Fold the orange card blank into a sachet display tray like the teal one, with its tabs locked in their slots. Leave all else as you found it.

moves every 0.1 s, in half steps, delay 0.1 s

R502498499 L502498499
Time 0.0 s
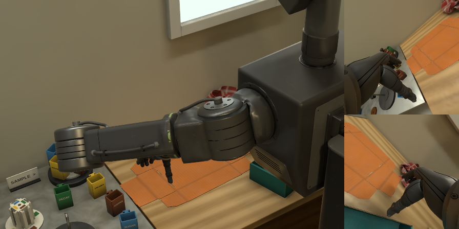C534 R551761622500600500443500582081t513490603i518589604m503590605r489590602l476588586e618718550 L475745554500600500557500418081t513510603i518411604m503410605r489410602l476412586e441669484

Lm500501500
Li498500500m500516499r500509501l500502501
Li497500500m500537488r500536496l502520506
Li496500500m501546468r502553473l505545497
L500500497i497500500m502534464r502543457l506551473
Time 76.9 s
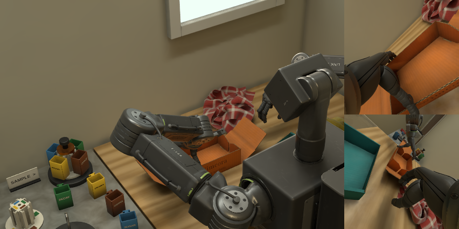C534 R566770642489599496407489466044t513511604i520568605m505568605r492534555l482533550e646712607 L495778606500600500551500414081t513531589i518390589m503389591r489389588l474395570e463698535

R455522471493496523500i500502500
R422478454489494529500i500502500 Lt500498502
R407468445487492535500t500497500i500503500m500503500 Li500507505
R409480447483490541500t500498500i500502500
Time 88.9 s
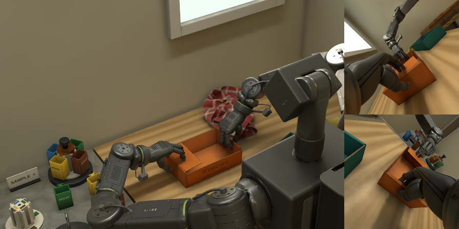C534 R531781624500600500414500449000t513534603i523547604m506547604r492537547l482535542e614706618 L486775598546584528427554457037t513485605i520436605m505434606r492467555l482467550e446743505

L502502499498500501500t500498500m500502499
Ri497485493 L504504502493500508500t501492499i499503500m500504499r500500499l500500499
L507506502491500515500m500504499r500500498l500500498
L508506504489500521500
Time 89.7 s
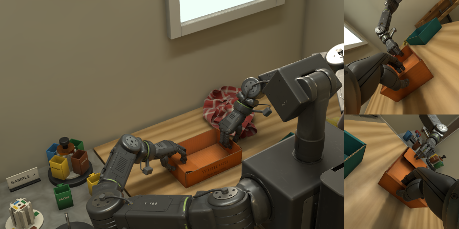C534 R531781624500600500414500449000t513534603i517547604m506548604r492537547l482535542e614706618 L487778598530594518419535452022t514475603i519441605m505440604r492466553l482467548e446737509

L504510499482500532500t500498500i500502500m500502500e503456533
L503512500482500532500t500497499i500503499m500502500
L503510500482500532500i500503500m500502500
L503510500482500532500m500502500
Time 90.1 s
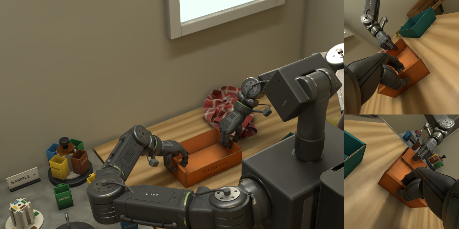C534 R531781624500600500414500449000t513534603i517547604m506548604r492537547l482535542e614706618 L487780598514599508415516450019t514474603i519443604m505442604r492466552l483467547e446731513

Rt502524488i499486494 L502508499484500528500t500497500i500503500m500502500
L500504497489500519500t500496499i500504499m500503499
L500502497t500494499i500504499m500503499r500500499
Lt500493498i500504499m500504499l500499499
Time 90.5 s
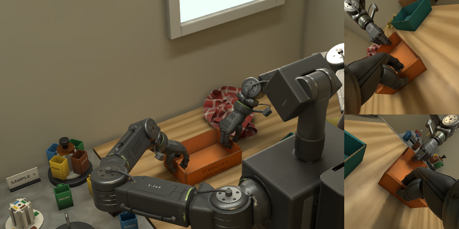C534 R531780624500600500414500449000t513535603i516548604m506548604r492537547l482535542e614706618 L486781598500600500414499449014t514472603i520445604m505445604r492466552l483467547e447726517

L499500498t500492498i499504499
L499500498t501492498i499505499m500503500r499500499
Lt501491497i499505499m500504499
L500498497t501490497i500506499m500505499r500499499l500500499
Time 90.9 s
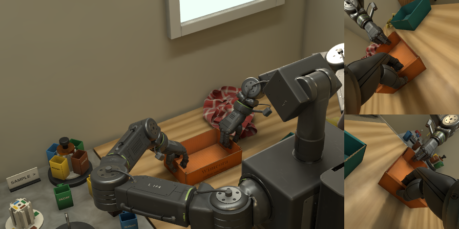C534 R531780624500600500414500449000t513534603i516547604m506548604r492537547l482535542e614706618 L486781598499600499414499449008t514468602i519448604m505448604r491466551l482466546e447726518

L500498497t501489496i500506498m500505498
Lt501488496i500506499m500505499r500500499
Lt501487495i499506498r500500499
Rt502524487m499491496 Lt501486494i499506498m499505498l500500499
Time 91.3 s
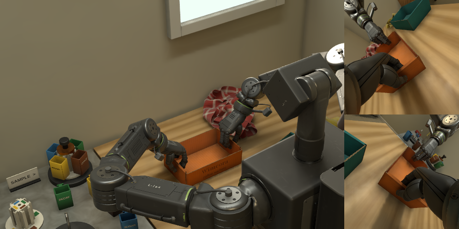C534 R531780624500600500414500449000t513534603i516547604m506548604r492537547l482535542e614706618 L486781598499600499414499449003t514466602i520451604m505451603r492465550l482466545e447726517

Lt502484494i499507498m499506498r500499499
Lt502483493i499508498
Lt502482492i499509497m500507497r500500499l500499499
Lt502480490i498510496m500509496
Lt503478490i498511496r500500499
Lt503477489m499509496
Lt503476488i498512495m499510495r500499499
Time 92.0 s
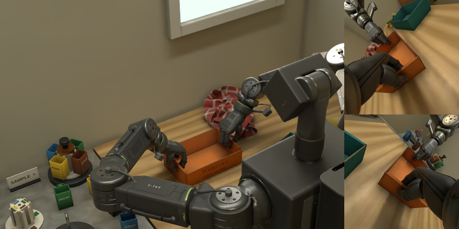C534 R531780624500600500414500449000t512534603i516547604m505548604r492537547l482535542e614706618 L486781598499600499414499449001t513466603i520452605m505452604r492464548l482465544e447726517

Rt501524487i501485493 Lt503475487l500500499
Rt500521489i501486494m499492496 L502500499t503478489i498511495m500509496
R500504497t499517492i501489495m499494497 L502502499t502482492i498509497m500507497r499500499
R500508497t499515494i501491497m500495498 L502506499t502485493i499507497m500506497
R500514497t498513495i501493497m500497499 L502510499t501487495m500505498
R500518497t498512495i500494498m500498499 L500516500t501488495i499506497m500504498
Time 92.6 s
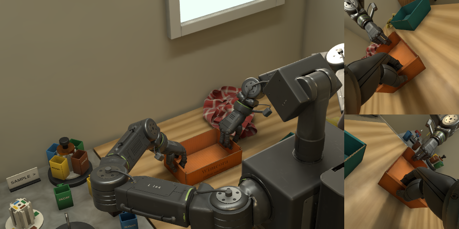C534 R531781624500600500414500449001t512533603i520547604m505547604r492537547l482535542e614706618 L486781598499600500414499449001t513466603i520452604m505452604r491464547l481465543e447726517

R502522499t499511496i499496499 L500520500t501489496i499505498m500503499
R500524500t500510496m500499500 L500524500t501490496i499504499
R500522500t501510497 L500524500
R500522500t504511496m500497498 Lt501490497m499502499
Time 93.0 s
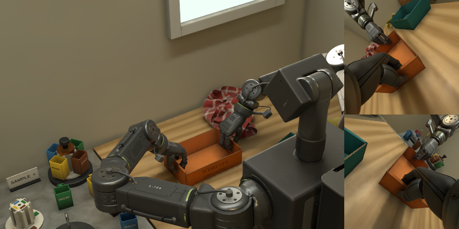C534 R531782623500600500414500449002t510533603i519547605m505548604r492537546l482536542e613707618 L486782598499600500414499449002t513467603i519452604m506452604r491464546l481465543e448727518

Rm500497498 Lm499503499
L499520498
Lt501490496
Rt503511496 Li500503499
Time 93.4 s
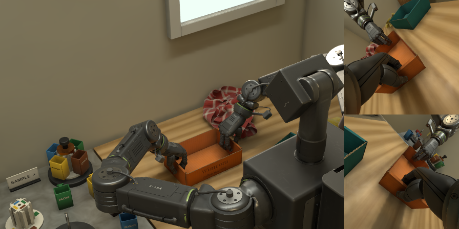C534 R531782623499600501414500448002t511532604i519546605m505547603r492537546l482536542e613707618 L486782598499600500414499449002t513468604i519453604m505453604r491464546l481465543e448727518

hold
hold
hold
R503522500 L498522497
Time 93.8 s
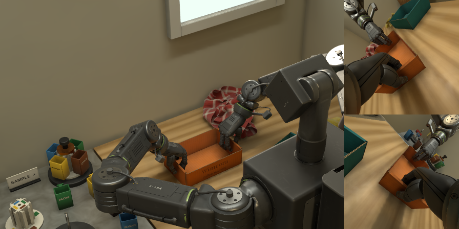C534 R531782623499600501414500448002t511531604i519546605m505547603r492537546l482536542e613707618 L486783598498600501414499449002t513468603i520453604m505453604r491464546l481465543e448727518

R503524500 L498524497
R503526500 L498526497
R503528500 L498528497
hold
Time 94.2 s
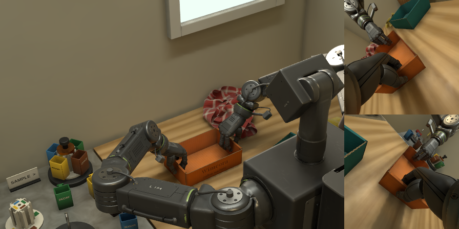C534 R531783623499600502414500448003t511531604i519546604m505547603r492537545l482536542e613707618 L486783598498600501414499449002t513468603i520453604m505453604r491464546l481465543e448727518

hold
Rm500499500
R504526502
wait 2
R504530502t502511497i500498499 L498530497t500491497i499502499m500501499
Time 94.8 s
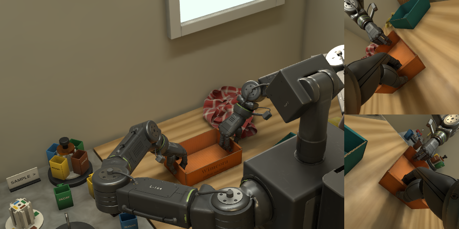C534 R531783623499600502414500448003t511531604i519546604m505546603r492537545l482536542e612707618 L486783598498600501414499450002t513468603i520453604m505453604r491464546l481465543e448727518

R504532502t502510497 L498534497
R504534502i500499499 L498536497t500492498m500501500
R504536502t502510497 Li500501500
Rt502509497m501500500
L496536495
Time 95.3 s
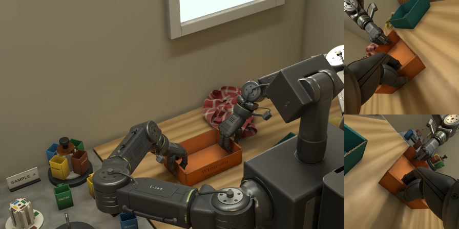C534 R530783623499600502414500448003t512530604i519546604m505546603r492536545l482536542e612707618 L486783598498600501414499450003t513469604i519454604m505453604r491464545l481465543e448728518

Ri500499500 Lt500492498
Rm499500500 Lm501500500
hold
hold
